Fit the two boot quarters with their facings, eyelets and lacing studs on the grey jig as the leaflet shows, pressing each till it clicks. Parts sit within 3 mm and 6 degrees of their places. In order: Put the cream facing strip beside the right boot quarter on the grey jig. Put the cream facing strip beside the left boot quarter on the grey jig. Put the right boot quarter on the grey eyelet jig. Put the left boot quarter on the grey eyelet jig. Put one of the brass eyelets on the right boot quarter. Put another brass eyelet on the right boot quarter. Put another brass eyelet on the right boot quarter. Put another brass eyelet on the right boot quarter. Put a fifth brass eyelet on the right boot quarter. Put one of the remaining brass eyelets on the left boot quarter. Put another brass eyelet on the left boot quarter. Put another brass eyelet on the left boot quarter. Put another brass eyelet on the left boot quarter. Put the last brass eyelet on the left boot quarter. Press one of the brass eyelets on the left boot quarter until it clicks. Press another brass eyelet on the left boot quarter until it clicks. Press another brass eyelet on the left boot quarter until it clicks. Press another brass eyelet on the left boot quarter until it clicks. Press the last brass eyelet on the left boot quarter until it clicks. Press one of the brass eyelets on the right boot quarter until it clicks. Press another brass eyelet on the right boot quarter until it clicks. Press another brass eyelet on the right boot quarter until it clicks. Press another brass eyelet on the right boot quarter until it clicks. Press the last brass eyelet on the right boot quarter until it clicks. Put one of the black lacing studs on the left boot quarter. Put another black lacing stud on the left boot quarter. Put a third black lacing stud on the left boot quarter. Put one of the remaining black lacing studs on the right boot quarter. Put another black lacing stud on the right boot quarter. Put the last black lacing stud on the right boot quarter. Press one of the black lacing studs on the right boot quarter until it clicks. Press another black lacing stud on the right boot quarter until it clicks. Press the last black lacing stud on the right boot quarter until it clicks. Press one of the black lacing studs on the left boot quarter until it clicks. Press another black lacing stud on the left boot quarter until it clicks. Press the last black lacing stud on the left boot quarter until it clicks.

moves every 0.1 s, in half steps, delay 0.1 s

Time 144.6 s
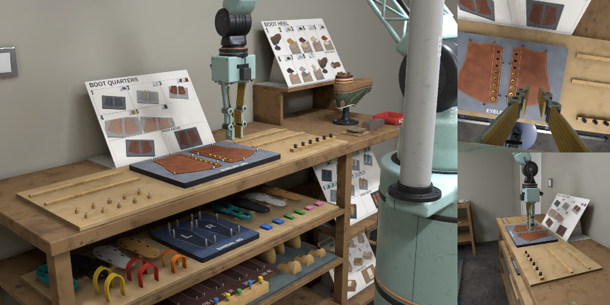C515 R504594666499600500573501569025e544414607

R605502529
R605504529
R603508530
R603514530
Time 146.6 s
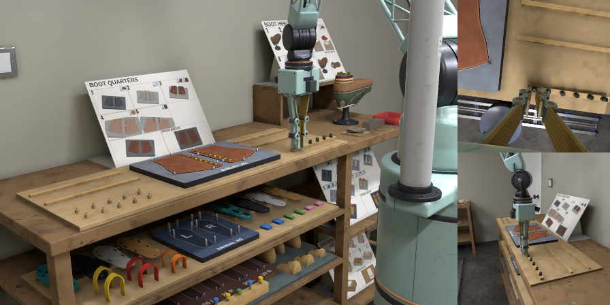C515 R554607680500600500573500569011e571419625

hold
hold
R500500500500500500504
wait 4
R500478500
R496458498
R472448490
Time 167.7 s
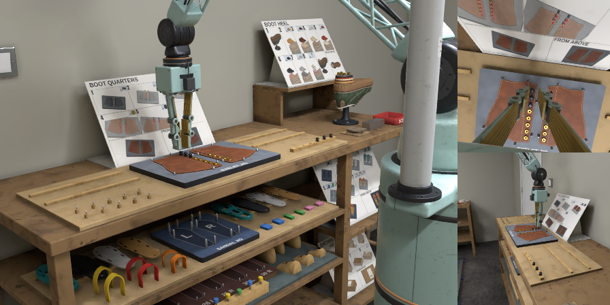C515 R460599662500600501573500569025e518429604

R597476533
R604484532
R606488533
R605492535
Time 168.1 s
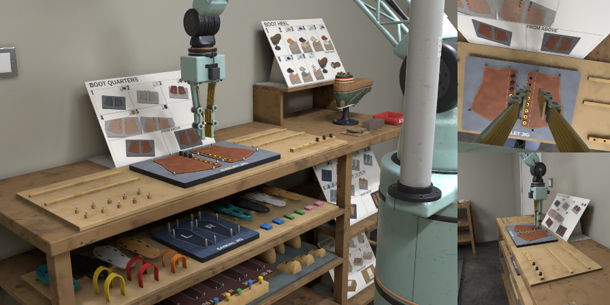C515 R480593669499600500573501569025e531421607

R603494534
R604494532
R603496534
R605500535
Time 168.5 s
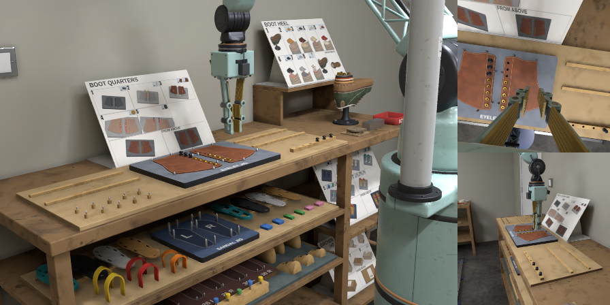C515 R503592676499600500573501569025e545417611

R605500535
R603502534
R605504535
R605506535
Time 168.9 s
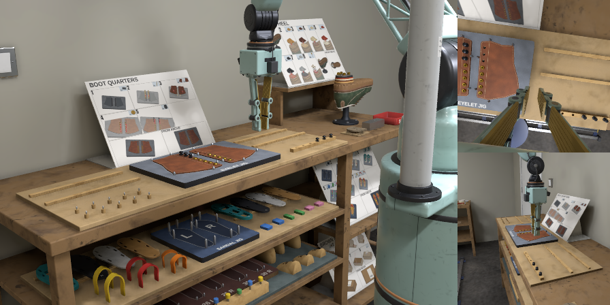C515 R526592684499600500573501569025e558415616

R603508534
R603510534
R604512532
R603518534
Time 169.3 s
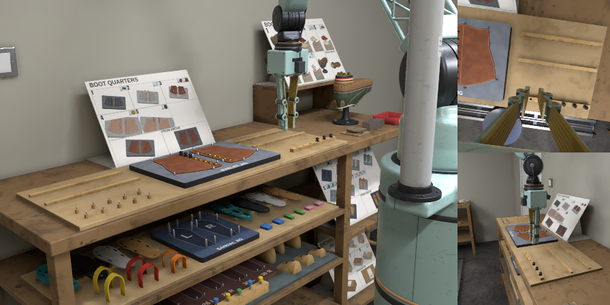C515 R549593691499600500573501569025e572416622

R601522533
R589530530
R571536522
R540542513
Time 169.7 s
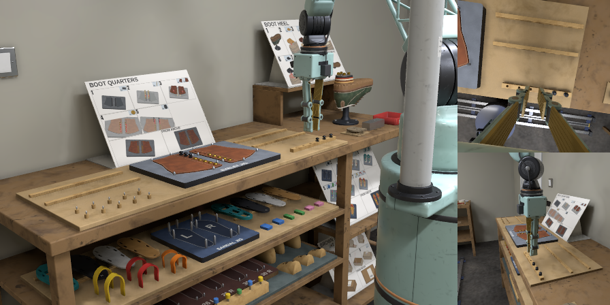C515 R570598698499600499573501569025e584419629

R515542506
R501532503
R500520500
hold
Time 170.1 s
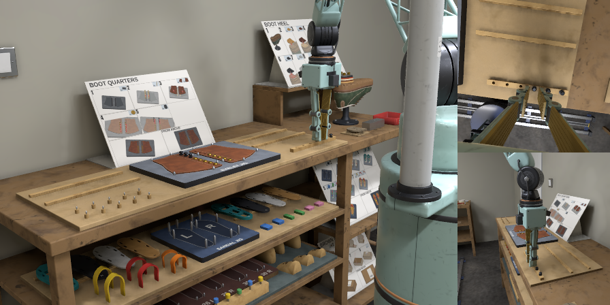C515 R576606700499600499573501569025e587425634

hold
hold
hold
R497500501500500500482
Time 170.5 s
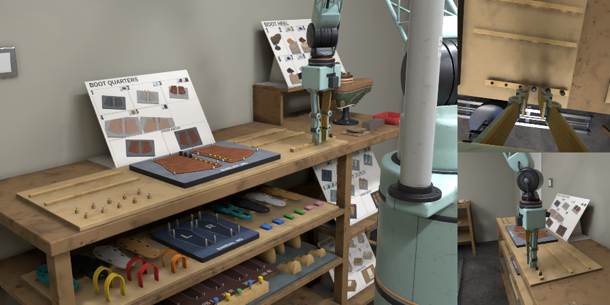C515 R576607700500600500573500569025e586425635

hold
R500500500
hold
hold
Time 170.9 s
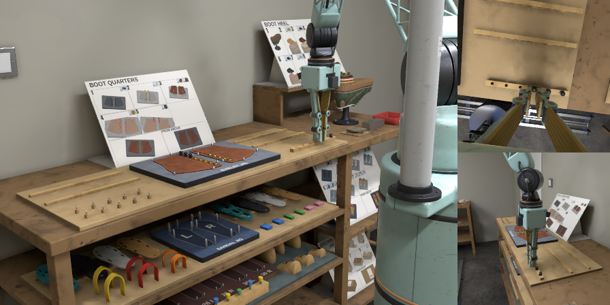C515 R576607700500600500573500569011e586425635

hold
hold
R500500500500500500504
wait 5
R500480500
R496458498
R476448490
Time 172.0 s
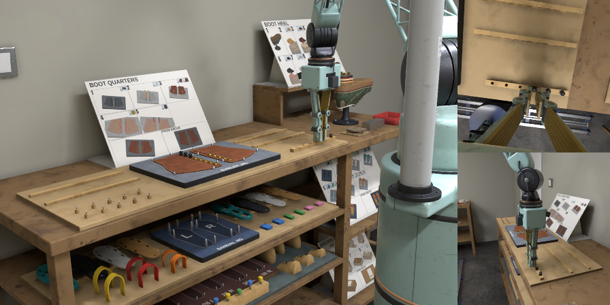C515 R576606700500600500573500569011e586424634

R452454481
R427464472
R413472464
R407482464
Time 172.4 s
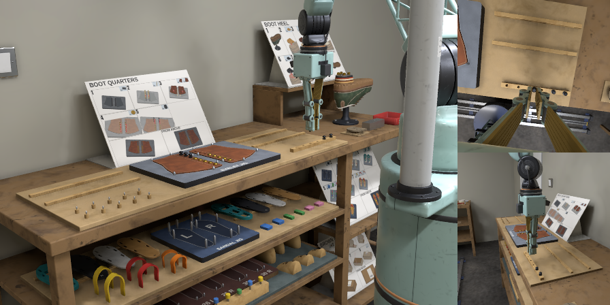C515 R566596696500600501573499568011e581417626

R407486464
R407490464
R405494463
R405494463
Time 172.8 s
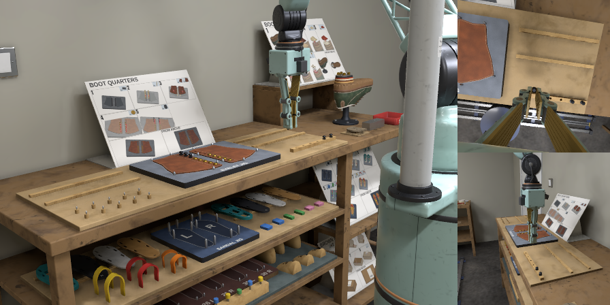C515 R546592688501600501573498569011e569414619

R405496463
R405498463
R405500463
R405502463
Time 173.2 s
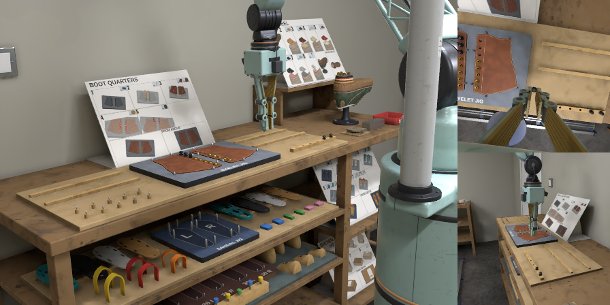C515 R525591680501600501573498568011e557414614

R405504463
R405506463
R407508464
R407512464
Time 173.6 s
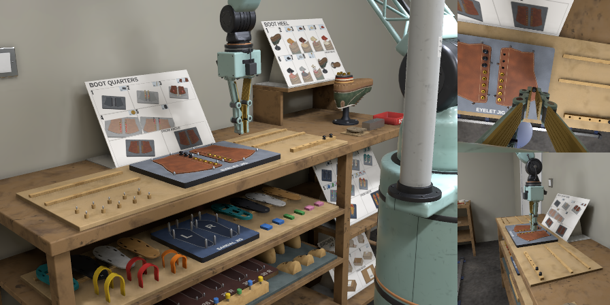C515 R505592672502600501573498568011e544416609

R407514464
R416520468
R430526471
R455534483
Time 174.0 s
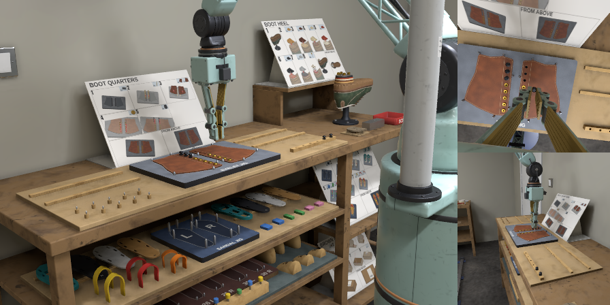C515 R485595664502600500573498569011e532420605

R479536493
R496530500
R500518500
R502506501
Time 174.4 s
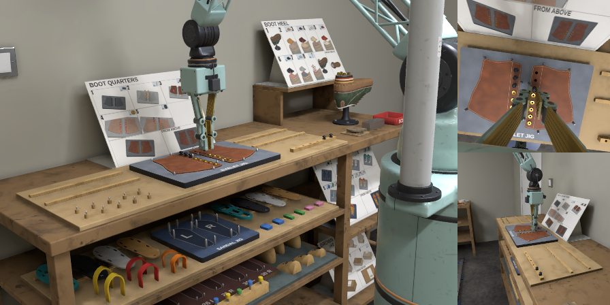C515 R478602661501600500573499569011e526425606

hold
hold
R500504500
R500510500
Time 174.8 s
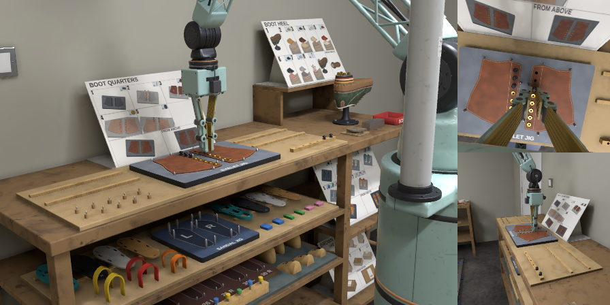C515 R479603661500600500573500569011e526425607

R502512501
R502508501
R500504500
hold
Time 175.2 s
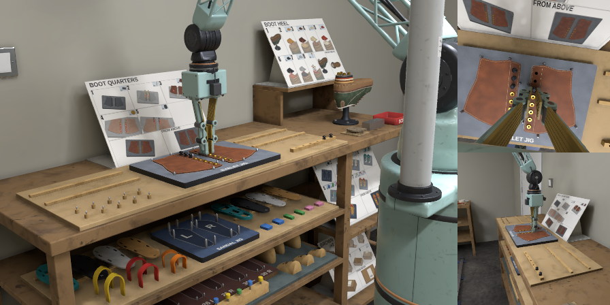C515 R479605661500600500573500569011e525426607

hold
hold
R500500500500500500510
R500500500500500500509
hold
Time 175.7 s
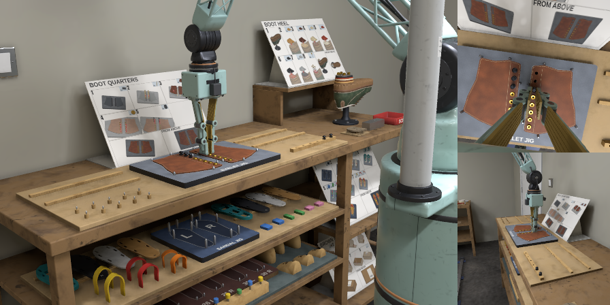C515 R479605661500600500573500569014e525426607

hold
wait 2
R500482500500500500505
R505464502
R529456513
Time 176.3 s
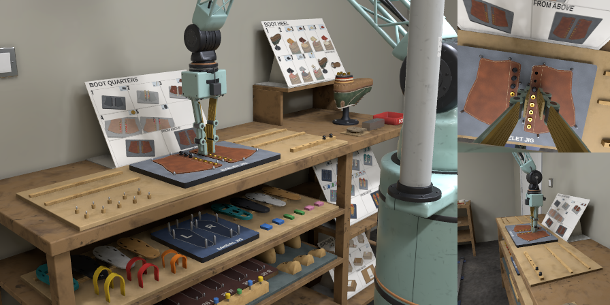C515 R479604661500600500573500569020e526426607

R556462527
R579470539
R592476544
R597486549
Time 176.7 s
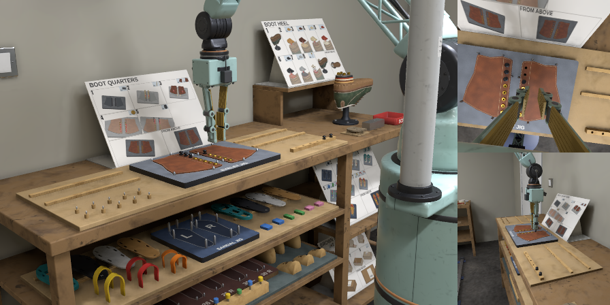C515 R489595667500600500573500569025e535419607

R599490548
R599494548
R599494548
R599498548
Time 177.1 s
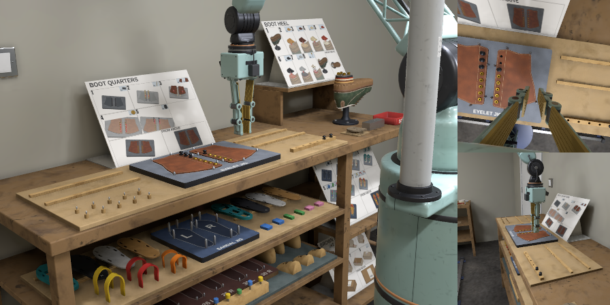C515 R511593677499600500573501569025e549417613

R599500548
R599500548
R597502547
R599504548
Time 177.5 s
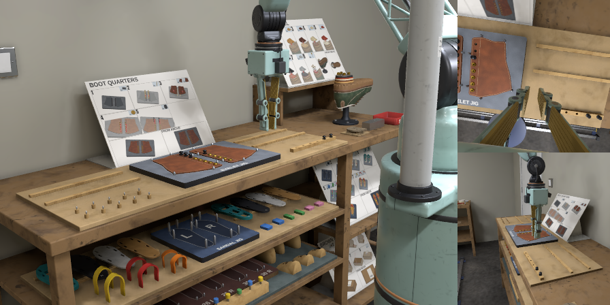C515 R532592688499600500573501569025e562416619

R599506548
R599508548
R597512547
R597518549
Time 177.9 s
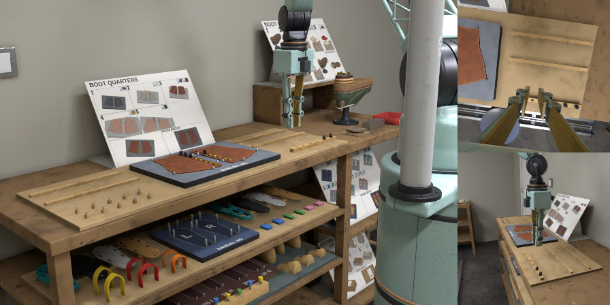C515 R554593698499600499573501569025e575418626

R595522548
R585528541
R569536532
R540542519
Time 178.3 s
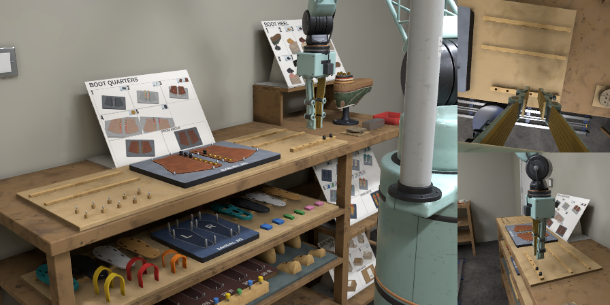C515 R575598708499600499573502569025e587423633

R514542508
R499532502
R498518499
R500508500
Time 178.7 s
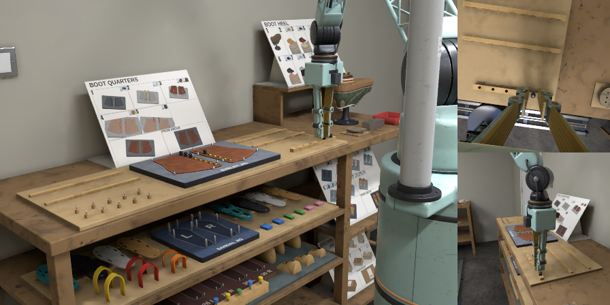C515 R580606711499600499573501569025e590429639

hold
hold
R498500499
hold
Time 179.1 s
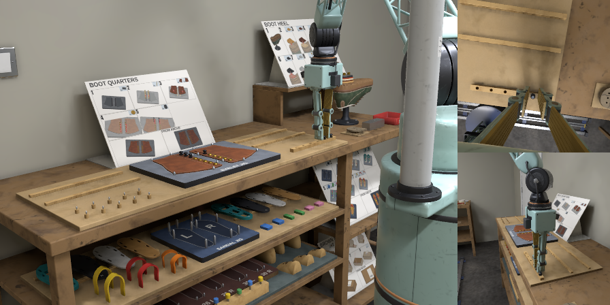C515 R580607711500600500573500569025e589429639

hold
R500500500500500500482
hold
hold
hold
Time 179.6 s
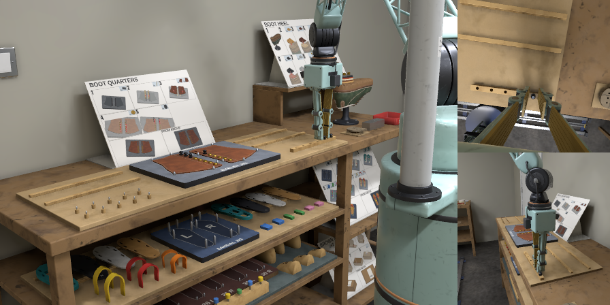C515 R580607711500600500573500569021e589429639

hold
hold
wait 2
R500478500500500500504
R496458498
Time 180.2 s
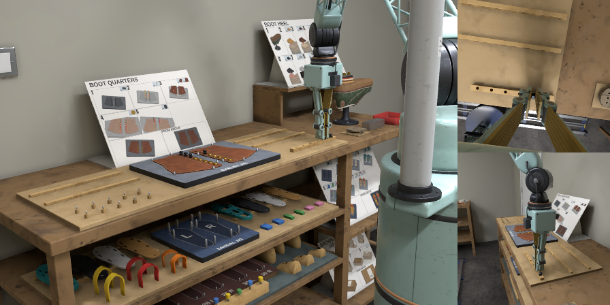C515 R580607711500600500573500569011e589429639

R476446490
R451452483
R427462472
R414472467
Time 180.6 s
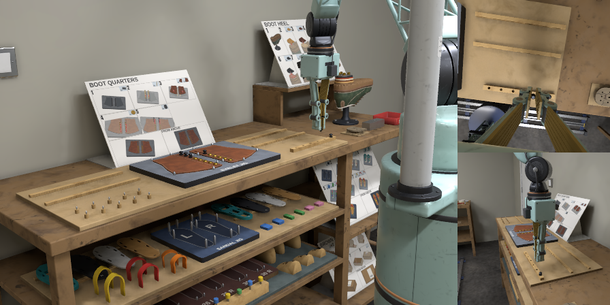C515 R574597709500600501573500569011e587423633

R407482464
R406486466
R406488466
R404492465
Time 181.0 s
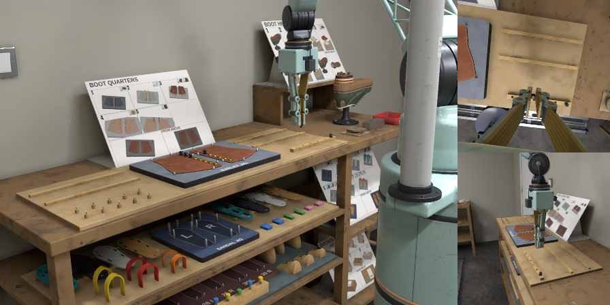C515 R555592701501600501573498568011e574419626

R405494463
R405496463
R405498463
R404498465
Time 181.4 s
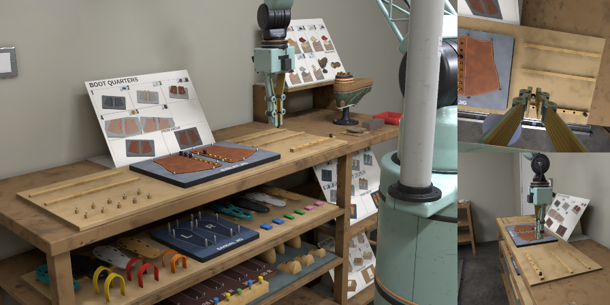C515 R534591693501600501573498568011e562418620

R404500465
R404502465
R404504465
R405504463
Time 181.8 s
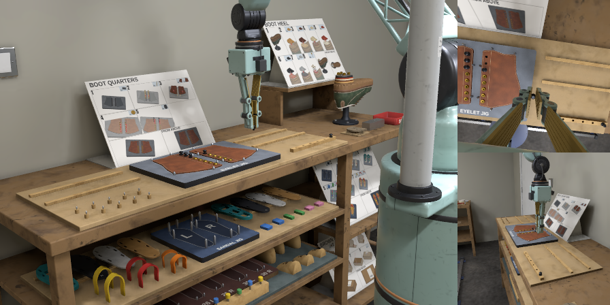C515 R513591685501600501573499568011e550418615

R405506463
R404508465
R406512466
R409516464
